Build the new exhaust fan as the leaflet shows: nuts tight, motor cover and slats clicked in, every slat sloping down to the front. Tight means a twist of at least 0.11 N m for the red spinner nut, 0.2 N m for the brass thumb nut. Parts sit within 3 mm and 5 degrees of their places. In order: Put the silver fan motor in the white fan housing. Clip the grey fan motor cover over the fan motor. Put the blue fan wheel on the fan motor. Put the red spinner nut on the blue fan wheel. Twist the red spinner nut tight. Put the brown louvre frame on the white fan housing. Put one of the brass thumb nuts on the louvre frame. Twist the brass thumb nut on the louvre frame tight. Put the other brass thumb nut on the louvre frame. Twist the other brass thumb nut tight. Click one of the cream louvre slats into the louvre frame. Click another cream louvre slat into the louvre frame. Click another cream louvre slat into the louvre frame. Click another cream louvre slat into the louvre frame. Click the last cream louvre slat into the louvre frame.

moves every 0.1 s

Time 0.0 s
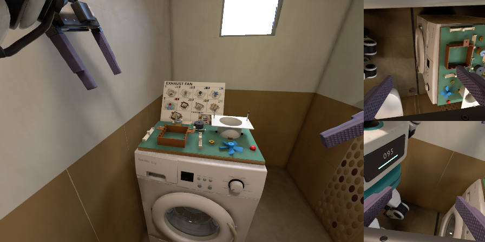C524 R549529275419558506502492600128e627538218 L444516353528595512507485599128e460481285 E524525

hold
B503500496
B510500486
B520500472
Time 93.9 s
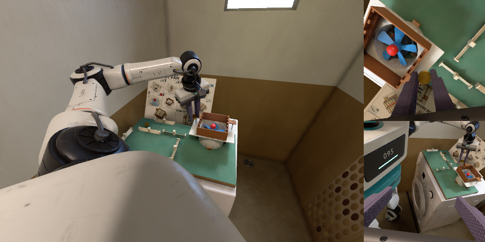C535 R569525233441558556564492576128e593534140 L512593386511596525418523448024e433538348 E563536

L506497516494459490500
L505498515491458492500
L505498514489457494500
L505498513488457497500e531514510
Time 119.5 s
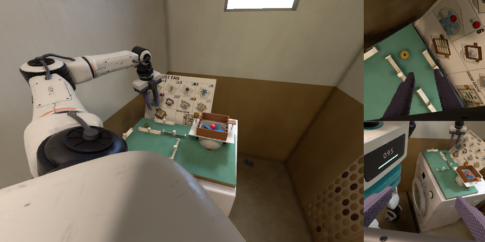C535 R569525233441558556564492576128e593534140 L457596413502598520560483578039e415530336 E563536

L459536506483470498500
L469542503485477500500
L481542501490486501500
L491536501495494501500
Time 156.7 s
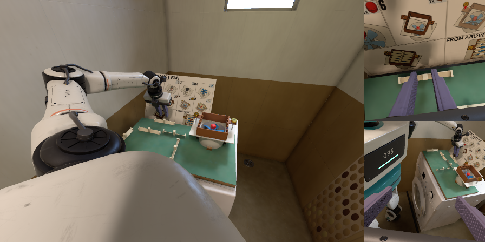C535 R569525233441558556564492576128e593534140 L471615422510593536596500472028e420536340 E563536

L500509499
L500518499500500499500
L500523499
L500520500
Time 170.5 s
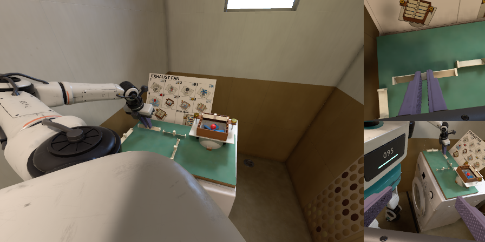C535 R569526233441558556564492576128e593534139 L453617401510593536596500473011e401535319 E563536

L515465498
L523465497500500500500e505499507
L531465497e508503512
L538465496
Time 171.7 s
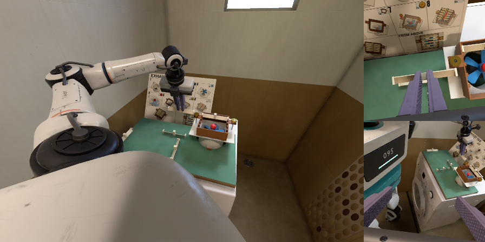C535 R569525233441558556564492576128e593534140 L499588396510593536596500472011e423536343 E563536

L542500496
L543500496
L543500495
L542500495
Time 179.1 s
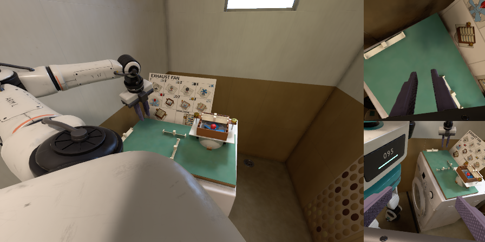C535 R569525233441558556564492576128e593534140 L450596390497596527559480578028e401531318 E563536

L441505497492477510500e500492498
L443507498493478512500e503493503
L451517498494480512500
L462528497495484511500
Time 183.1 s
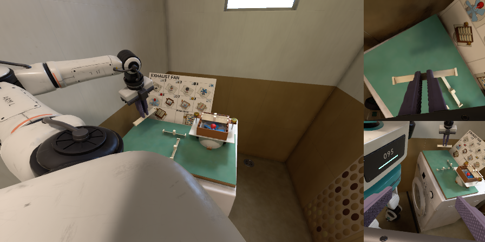C535 R569525233441558556564492576128e593534140 L456592389499595530567478571011e401530319 E563536

L556498499503522502500
L554498498502521505500
L554498497501521506500
L554498497501521506500
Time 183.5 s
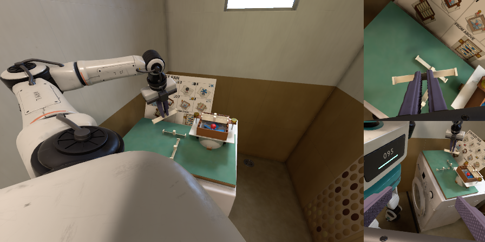C535 R569525233441558556564492576128e593534140 L480591388504595532587481545011e411532332 E563536

L553498497501521507500
L553498498501521507500
L554497498501521506500
L554498497501520505500
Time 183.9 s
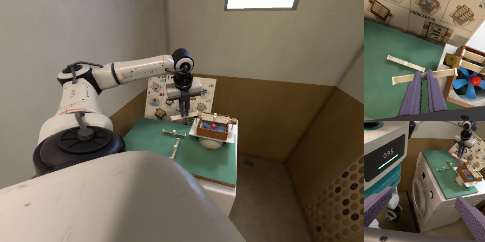C535 R569525233441558556564492576128e593534140 L504590387504595532598491515011e429537346 E563536

L554498497501521505500
L554497497502521504500
L550497498502519503500e544509512
L543498498502517503500e538504508
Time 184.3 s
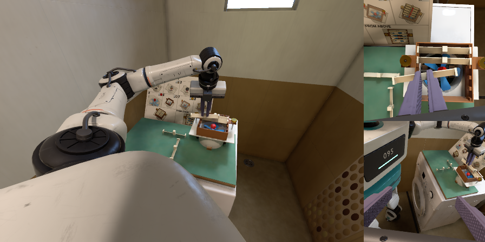C535 R569525233441558556564492576128e593534140 L527589386507595531599498484011e450543354 E563536

L531501499501512502500e525503504
L519505499501507501500e516502502
L508509500
L502510500
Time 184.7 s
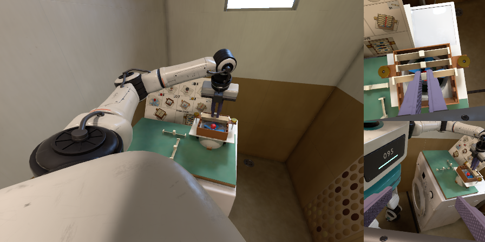C535 R569525233441558556564492576128e593534140 L537591386509595531596501472011e458544355 E563536

L499507500500501500500
hold
hold
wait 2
L500500499
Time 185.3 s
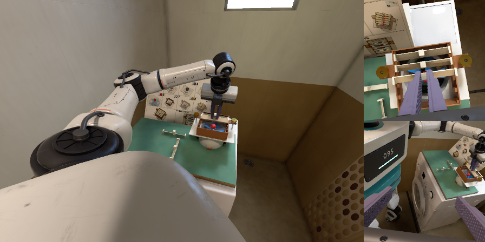C535 R569525233441558556564492576128e593534140 L536593386509595531596501471011e457544355 E563536

L500501499501500499500
L499502499
L499503500
L500504500
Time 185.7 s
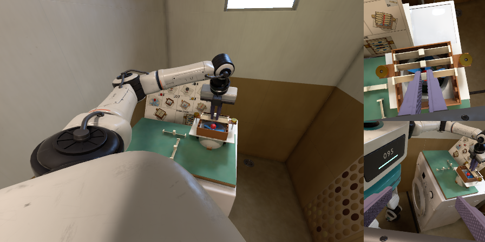C535 R569525233441558556564492576128e593534140 L536593385510594532596500471011e456545355 E563536

L500506500
L500508500
L500509500
L500508500
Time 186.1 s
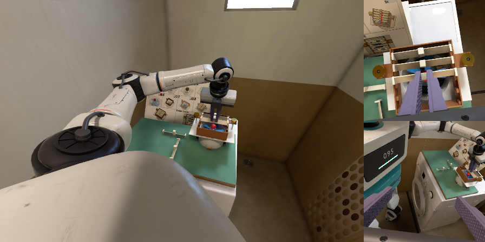C535 R569525233441558556564492576128e593534140 L536597385510594532596500471011e456545355 E563536

L500506500
L500504500
L500502500
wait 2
L500503500
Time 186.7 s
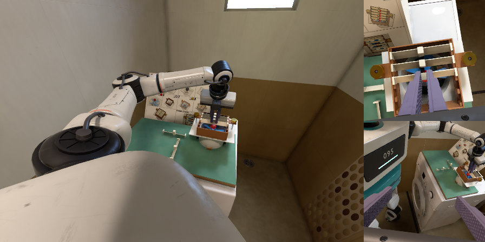C535 R569525233441558556564492576128e593534140 L536598385510594532596500471011e456546355 E563536

L500505500
L500508501
L500512501
L500513501
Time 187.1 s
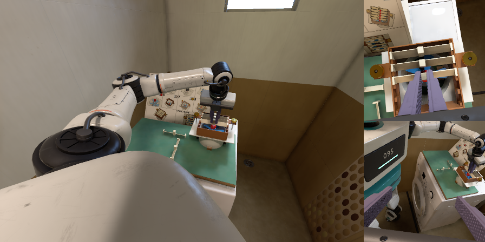C535 R569525233441558556564491576128e593534140 L536599386510594533596500471011e456546355 E563536

L500514501
hold
hold
L500510501
L500506500
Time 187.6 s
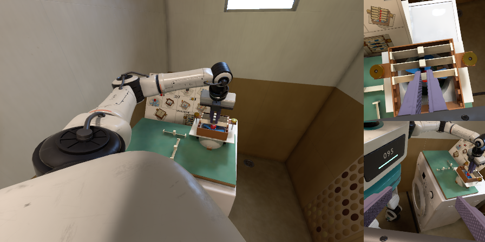C535 R569525233441558556564491576128e593534140 L536599386510594533596500472011e456546355 E563536

L500502500
L500498500
hold
hold
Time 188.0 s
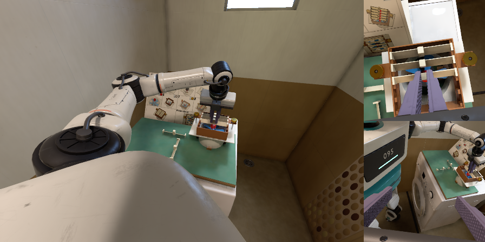C535 R569525233441558556564492576128e593534140 L536598385510594533596500471011e456546354 E563536

hold
hold
L500499499500500500517
hold
hold
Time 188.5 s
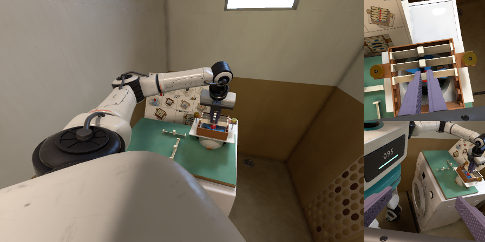C535 R569525233441558556564492576128e593534140 L536599385510594533596500471011e456546354 E563536

hold
L500500500
L500501500
hold
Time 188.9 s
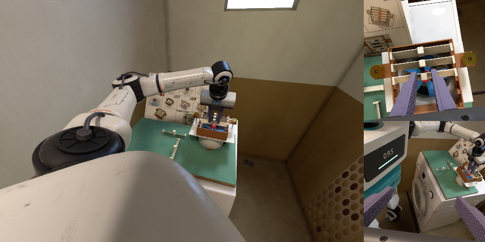C535 R569525233441558556564492576128e593534140 L536598385510594533596500471028e456546355 E563536

hold
L500496500
L500491500
L498484499499499500500
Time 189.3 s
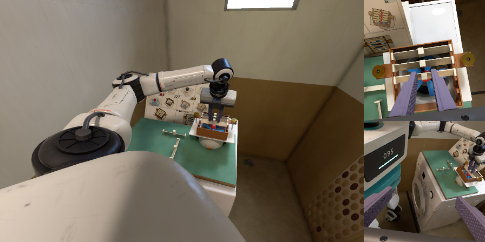C535 R569525233441558556564492576128e593534140 L536596385510594532596500472028e456545355 E563536

L496481498499497498500
L489488496498489495500
L480497494496481492500
L470503491494472489500
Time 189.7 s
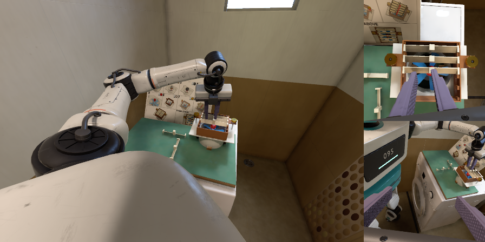C535 R569525233441558556564492576128e593534140 L530591383512594531599490492028e451543354 E563536

L463504488493465487500
L460505486493462487500
L459505486493461488500
L459506486491461488500
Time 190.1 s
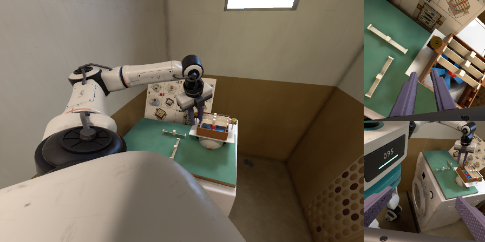C535 R569525233441558556564492576128e593534140 L512594377513595529583474548028e432538347 E563536

L459506486488461488500
L459508484482461489500e463489474
L461511483478463491500
L468520485477470493500
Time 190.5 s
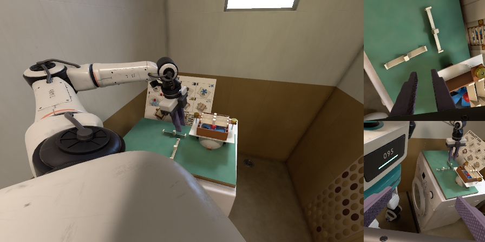C535 R569525233441558556564492576128e593534140 L495598370517598511539483591028e415533336 E563536

L476530487479477495500
L486535492485486497500
L493534497492494499500
L498524499
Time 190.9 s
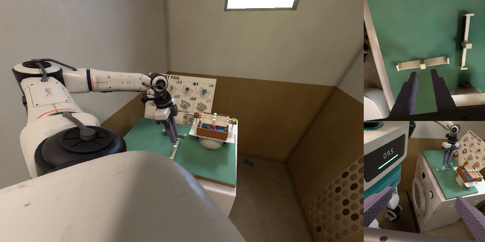C535 R569525233441558556564492576128e593534140 L490612367520598495521501598028e412531333 E563536

L500513499
L500505499
hold
hold
L500504500
